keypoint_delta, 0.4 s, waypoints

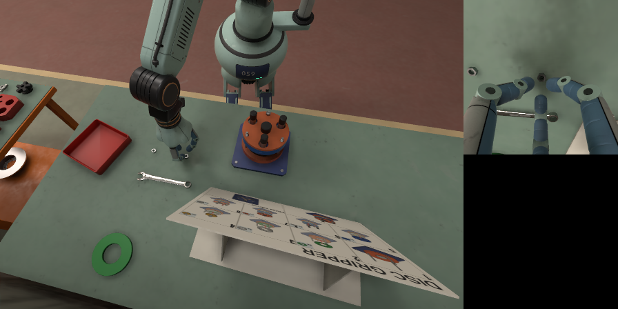R -160 570 325, 0 100 0, 81 0 -58, 19, tips 0 -18 147, 14 9 146, -15 9 146. Base. Camera 614, -2 88 48, 100 2 0

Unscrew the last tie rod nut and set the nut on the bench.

R500427500525500519476500479t500499501i501500500m500500500 B500500500
